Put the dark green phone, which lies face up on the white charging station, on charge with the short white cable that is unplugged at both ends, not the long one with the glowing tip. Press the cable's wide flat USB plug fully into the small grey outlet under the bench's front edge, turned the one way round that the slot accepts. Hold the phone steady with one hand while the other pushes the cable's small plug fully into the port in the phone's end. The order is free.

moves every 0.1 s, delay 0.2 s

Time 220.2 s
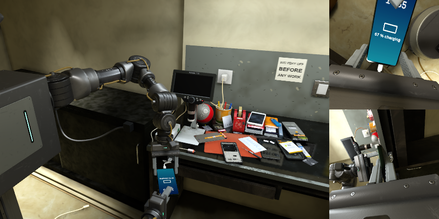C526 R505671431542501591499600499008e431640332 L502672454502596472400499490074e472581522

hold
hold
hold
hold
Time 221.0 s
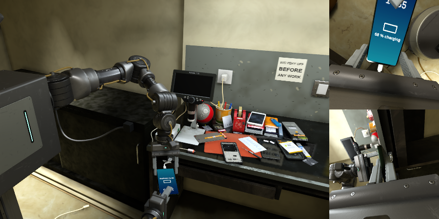C526 R505671431542501591499600499008e431639332 L502672454502596472400499490074e472581522

R500490500e500490500 L499491499e501491499
R500482500e500483500 L499483499e500483500
R499476500e500479498 L499477500e500479500
R500472500e501477497 L499473500e499477501
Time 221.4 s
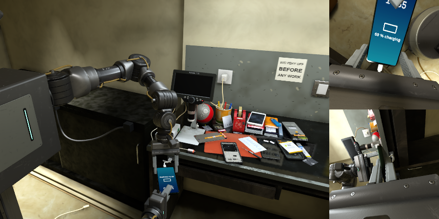C526 R505667431542501591499600499008e431635332 L502668454502596472401499490074e472577522

R500475500e500478499 L500477500e500478500
R500478500e500479501 L500479499e501479499
R500481500e499481503 L499482500e501480499
R500487500e498485505 L499488500e502483498
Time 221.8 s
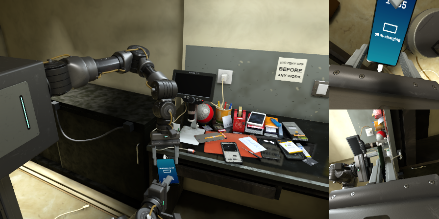C526 R505657431542501591499600499008e432625331 L502657454502596471400499490074e471567522

hold
hold
hold
hold
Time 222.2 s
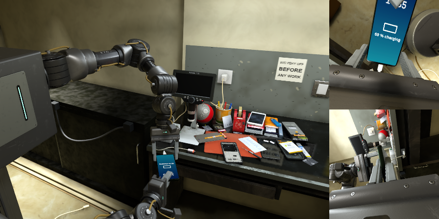C526 R505654431542501591499600499008e431622332 L501654454502596472401499490074e472563522

hold
R500498500501500500532
R500499500
L500500500500501500500
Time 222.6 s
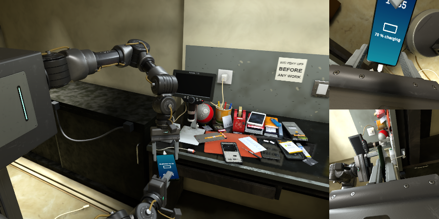C526 R505654431542501591499600499008e431622332 L501654454502596472401499490074e472563522

hold
hold
hold
R497500494
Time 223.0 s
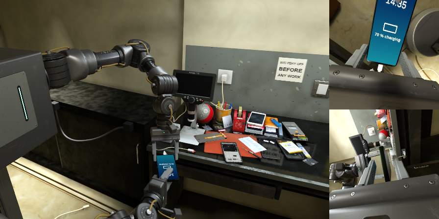C526 R505654431542500591499600500040e431622332 L501654454502596472400499491074e472563522

R492500482 L500499499
R486499469498500500500
R482499458496500501500
R480500452493500503500 L500498500500498500500
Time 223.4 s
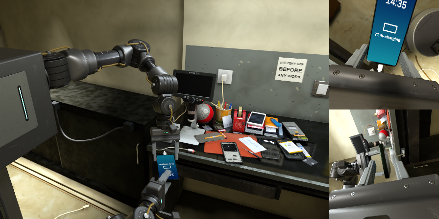C526 R502654424542502591499600499040e430622322 L502654454502596472400499491074e472563522

R479501453488500506500 L500499502500493500500
R480500455484499507500e502467445 L500499504500488500500
R482500457483499508500e504462453 L500499506500485500500
R484501461484500507500e503465462 L500499506500483499500
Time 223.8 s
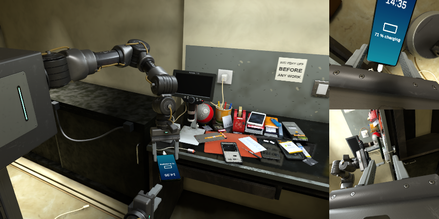C526 R493654404542520589491598482040e428614296 L502654454505596473402499481074e471563523

R486501467487500506500 L500499506500482499500
R490500478491499504500 L500498506500482500500
R496500490 L500499507500481500500
L500500507500481500500
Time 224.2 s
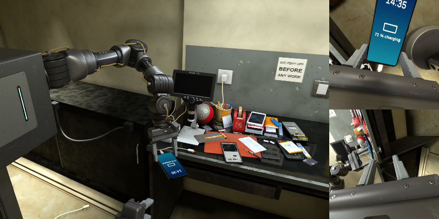C526 R487654390539540583482592464040e429601283 L502654457512596475411500455074e468564525

L500499507500482500500
L500499507500482500500
R499500500 L499499508500482500500
L499499509501482500500
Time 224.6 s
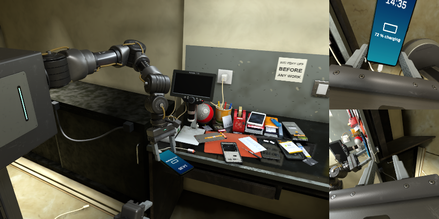C526 R487654389538541583482591463040e429601283 L502654460519596480427500431074e467564526

L499498510501482500500
L499498510500482500500
L499499511500482499500
L499499511500481499500
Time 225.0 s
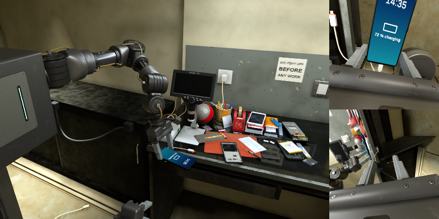C526 R487654389538541583482591463040e429601283 L502654465523596486449500414074e465564527

L499499511500481500500
L499499511500482500500
L498499512500482500500
L498498512500482500500e501495500
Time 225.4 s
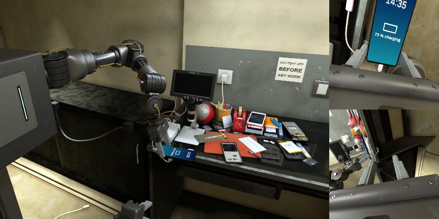C526 R487654389538541583482591463040e429601283 L502654470527596494476501403074e465564528

L498498512500482500500e501495499
L499498511500482500500
L498499512500482500500
L498499511500482499500
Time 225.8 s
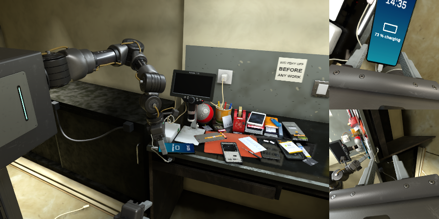C526 R487654389538541583482591463040e429601283 L501654475527596501503500400074e465563528

L498499512500481500500
L498499512501481500500
L498499513501482500500
L497499514500482500500
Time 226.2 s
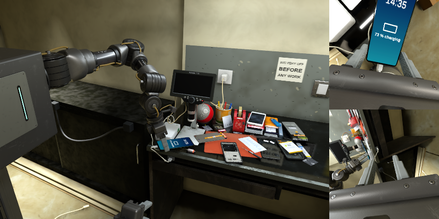C526 R487654390538541583482591463040e429601283 L501654481526596509532500405074e466563527

L497498517500482500500
L497498519500482499500
L498499521500481499500
L497499523501481500500
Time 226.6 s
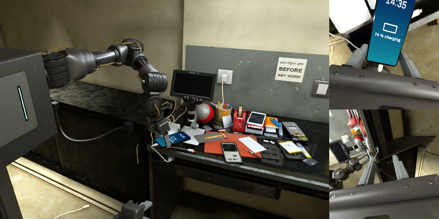C526 R487654390538541583482591463040e429601283 L500654487523596515554500416074e465563528

L497499525501482500500
L497499524500482500500
L496498525500482500500
L497500522501484499500
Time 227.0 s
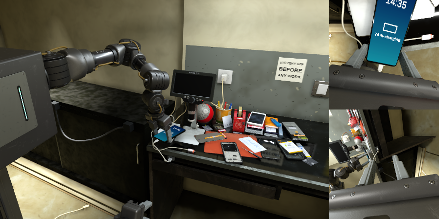C526 R487654389538541583482591463040e429601283 L499654498517596521578500437074e460564531

L498503517501488499500
L500506511501493500500
L501508506
L501507502
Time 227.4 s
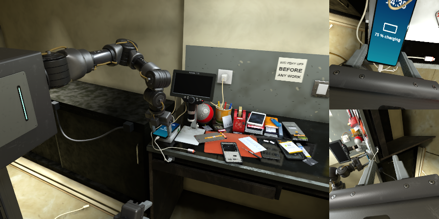C526 R487654390538541583482591463040e429601283 L498655506513596524588500453074e457564533

hold
hold
hold
L500500500500500500512
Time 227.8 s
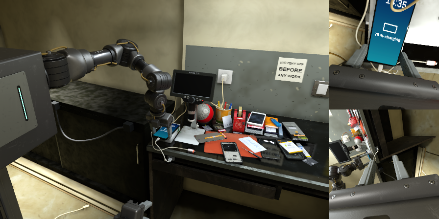C526 R487654389538541583482591463040e429601283 L499657507513596525588500453074e457564533

hold
hold
hold
L499499500
